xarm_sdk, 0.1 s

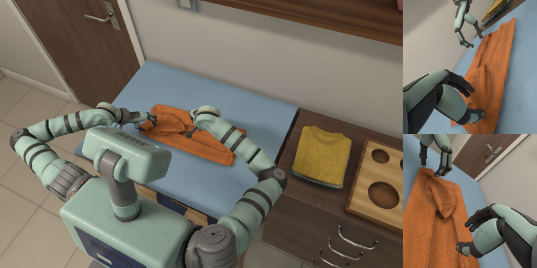R 537 72 83, 5 6 -100, 62 78 7, 31, tips 12 18 104, 18 61 105, 4 62 105. L 465 261 55, 15 -11 -98, -78 59 -19, 36, tips 13 -15 104, 18 -63 105, 3 -64 105. Base. Camera -57 -369 1125, 45 32 -83, 46 -88 -10
right.set_servo_cartesian([537.0, 71.5, 83.0, 175.8, 0.1, 141.2])
right.set_gripper_position(329)
right.move_thumb(12.3, 17.6, 104.0)
right.move_index(18.2, 61.3, 105.0)
right.move_middle(3.6, 61.6, 105.2)
left.set_servo_cartesian([464.7, 261.0, 55.5, -169.3, 0.1, -127.2])
left.set_gripper_position(375)
left.move_thumb(13.0, -15.4, 104.0)
left.move_index(17.8, -63.4, 105.1)
left.move_middle(3.4, -63.7, 105.2)
base.move(0.0, 0.0, 0.0)

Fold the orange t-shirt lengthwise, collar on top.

right.set_servo_cartesian([530.0, 50.8, 87.3, 175.9, 0.1, 145.2])
right.set_gripper_position(332)
right.move_thumb(12.6, 18.1, 104.0)
right.move_index(18.2, 61.4, 105.0)
right.move_middle(3.6, 61.7, 105.1)
left.set_servo_cartesian([467.0, 260.1, 69.7, -169.8, 0.2, -128.7])
left.set_gripper_position(380)
left.move_thumb(13.1, -14.8, 104.0)
left.move_index(17.8, -63.3, 105.1)
left.move_middle(3.5, -64.5, 105.1)
base.move(-0.1, -0.1, 0.0)
